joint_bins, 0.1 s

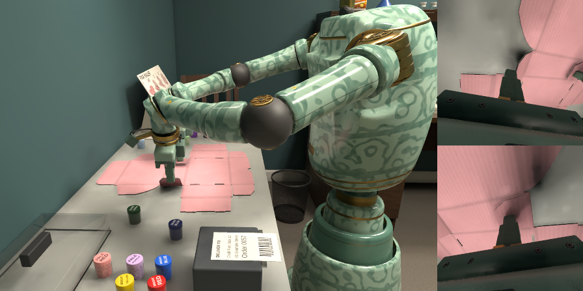R joints 81 17 -83 67 107 -90 73, 577 -62 800, -1 20 -98, 4 -98 -20, 0. L joints 79 36 -77 83 110 -93 74, 565 166 835, 2 -25 -97, 4 -97 25, 0. Torso joints 266. Base. Camera 397 953 1207, 5 -94 -33, -100 -4 -1

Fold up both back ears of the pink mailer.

128 128 128 128 128 128 128 0 127 127 131 127 132 131 125 0 128 128 128 128
